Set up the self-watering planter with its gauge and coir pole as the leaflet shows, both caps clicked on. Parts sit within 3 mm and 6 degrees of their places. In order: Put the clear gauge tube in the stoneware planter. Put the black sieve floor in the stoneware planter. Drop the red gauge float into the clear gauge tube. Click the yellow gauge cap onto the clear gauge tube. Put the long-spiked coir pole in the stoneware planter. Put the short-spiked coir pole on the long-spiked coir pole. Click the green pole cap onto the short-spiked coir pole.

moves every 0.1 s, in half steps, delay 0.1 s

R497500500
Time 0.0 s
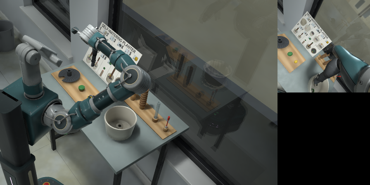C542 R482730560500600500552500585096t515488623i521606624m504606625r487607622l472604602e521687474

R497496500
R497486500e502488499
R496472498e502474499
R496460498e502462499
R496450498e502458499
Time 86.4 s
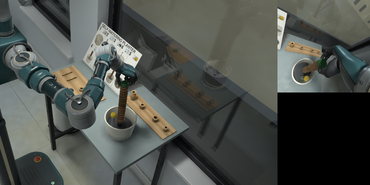C542 R515738526500600500596500529031t516522624i524568625m506569625r490542556l478542551e474697437

hold
Rt501517496i499492498m500492497
Rt499500500i500499500m500499500
Rt500499500i500501500m500501500
Rt500499500i500502500m500502500
Rt501499500i500503500m500502500
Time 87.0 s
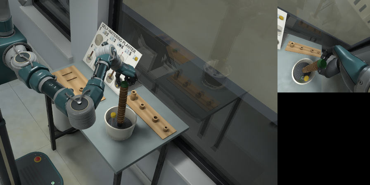C542 R515738526500600500596500529035t516519625i525569625m506570625r490542556l478542551e474697437

Rt500498500i500503500m500503500
Rt500493500i500508500m500508500r500500503l501498502
Rt499490500i499511500m500511500r500499504l501498503
Rt499493500r500497504l501498506
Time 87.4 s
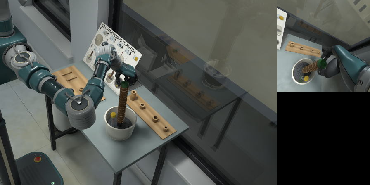C542 R515738526500600500596500529045t516516625i525576625m506576625r490542558l479541552e474697437

Rr500499505l500499505
Ri500502500l500499503
Rr500500504l500500502
Rr500500502l500500502
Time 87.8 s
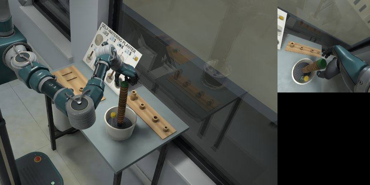C542 R515738526500600500596500529058t515510625i524583625m506583625r490541563l479539557e474697437

Rr500500502
hold
Rr500500501
R496488500
R496470500
R494452494
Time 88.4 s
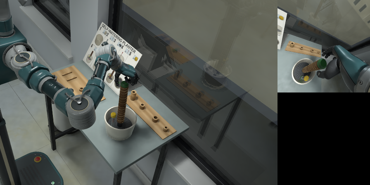C542 R515736526500600500596500529058t515510625i524583625m506583625r490541566l478539559e474697437

R489442481
R479446455
R468458424
R464474415e432530439
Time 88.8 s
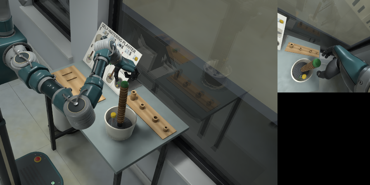C542 R512726520500600500596500529058t515510625i524583625m506583625r490541566l478539559e468698432

R469484430
R481492459
R493494486
hold
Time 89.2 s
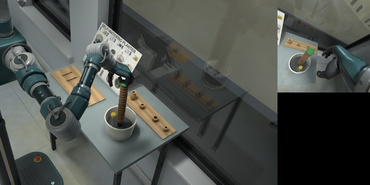C542 R507723507500600500596500529058t515510625i524583625m506583625r490541566l478539559e460702425

hold
hold
hold
hold
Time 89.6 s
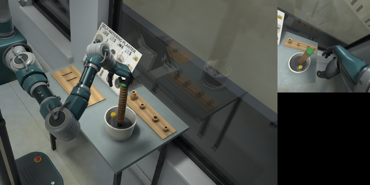C542 R507723507500600500596500529058t515510625i524583625m506583625r490541566l478539559e460702425

hold
hold
hold
hold
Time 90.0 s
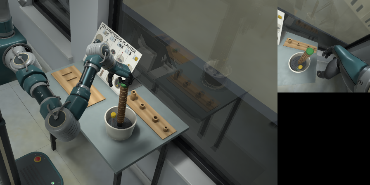C542 R507723507500600500596500529058t515510625i524583625m506583625r490541566l478539559e460702425

hold
hold
hold
hold
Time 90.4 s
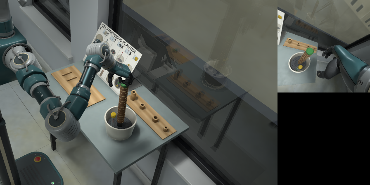C542 R507723507500600500596500529058t515510625i524583625m506583625r490541566l478539559e460702425

done
